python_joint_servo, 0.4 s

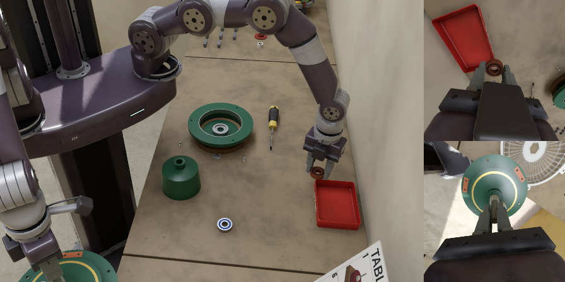R joints 12 15 30 93 0 43 79, 439 -268 255, 0 0 -100, 100 -2 0, 16. L joints 31 59 7 81 0 33 -100, 464 430 96, -1 0 -100, -93 -36 1, 39. Torso joints 791. Base. Camera 953 -281 944, -60 43 -67, 59 81 -1
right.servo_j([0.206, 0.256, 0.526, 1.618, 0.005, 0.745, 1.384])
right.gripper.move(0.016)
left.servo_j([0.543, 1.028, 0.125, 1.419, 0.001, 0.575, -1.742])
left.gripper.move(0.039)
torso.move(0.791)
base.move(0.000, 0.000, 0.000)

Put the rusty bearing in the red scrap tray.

right.servo_j([0.205, 0.244, 0.520, 1.623, 0.003, 0.756, 1.386])
right.gripper.move(0.000)
left.servo_j([0.548, 1.255, 0.053, 1.146, 0.002, 0.688, -1.747])
left.gripper.move(0.029)
